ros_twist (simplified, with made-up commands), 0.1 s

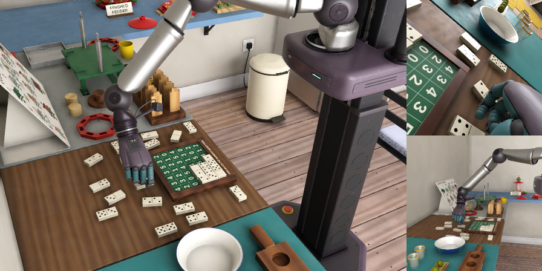R 603 -29 16, 0 -1 -100, -3 100 -1, 16, tips 17 25 106, 17 68 107, 6 43 74, -10 40 66, -21 39 59. Base. Camera 910 896 869, -38 -72 -58, -89 45 3

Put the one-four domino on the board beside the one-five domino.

twist: {linear: {x: -0.010, y: 0.003, z: -0.033}, angular: {x: 0.00, y: 0.00, z: 0.00}}
gripper: {position: 0.016}
thumb: {thumb_x: 0.000, thumb_y: 0.000, thumb_z: 0.000}
index: {index_x: 0.000, index_y: 0.000, index_z: 0.000}
middle: {middle_x: 0.000, middle_y: 0.000, middle_z: 0.000}
ring: {ring_x: 0.000, ring_y: 0.000, ring_z: 0.000}
little: {little_x: 0.000, little_y: 0.000, little_z: 0.000}
cmd_vel: {linear: {x: 0.000, y: 0.000}, angular: {z: 0.00}}
